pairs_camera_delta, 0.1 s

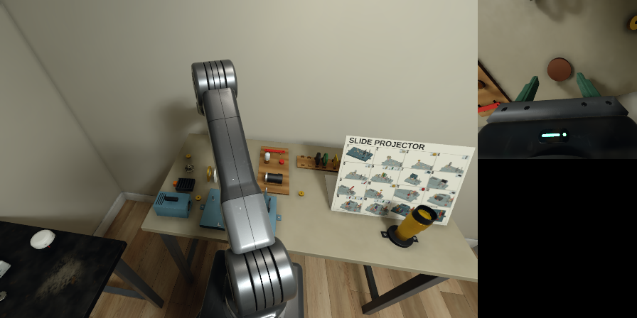R -72 -67 1044, 1 72 70, -92 -26 28, 77. Base. Camera 751, 0 -71 -70

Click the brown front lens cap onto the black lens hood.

position x=-1 y=+4 z=+3 | base forward=+0 left=+0 turn_left=+0.0
